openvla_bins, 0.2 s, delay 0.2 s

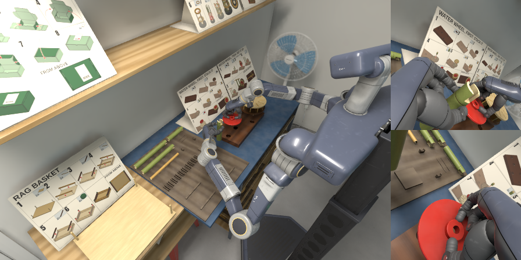R 208 -65 1299, 3 74 67, -98 -10 15, 17, tips 17 22 107, 18 63 108, 7 44 65, -10 42 58, -22 41 52. L 123 -21 1149, 72 -34 61, 69 47 -55, 12, tips 15 -29 124, 15 -66 125, 7 -45 63, -10 -43 56, -22 -42 51. Base. Camera 990, -2 -74 -67

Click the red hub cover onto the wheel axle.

151 111 132 128 129 128 4 128 128 128 128 128 128 128 128 128 128 128 128 128 128 128 128 128 128 128 128 128 0 128 128 128 128 128 128 128 128 128 128 128 128 128 128 128 128 128 128
